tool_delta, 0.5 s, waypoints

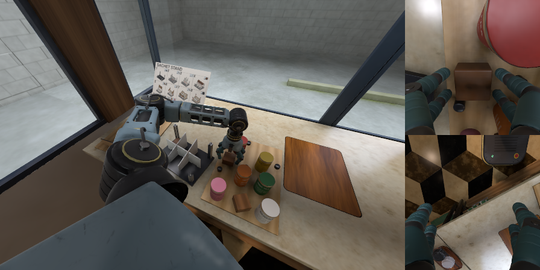R 426 236 -184, 0 100 0, -57 0 82, 112, tips 19 -66 131, 19 66 131, -19 66 131, -19 -66 131. L 126 525 379, 0 100 0, 93 0 -37, 64, tips 19 40 131, 19 -40 131, -19 -40 131, -19 40 131. Base. Head 55 45. Camera 570, 0 71 71, 100 0 0

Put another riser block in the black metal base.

R500500500500500500500 L500500504500500500494t500499500i500502500m500502500r500498500
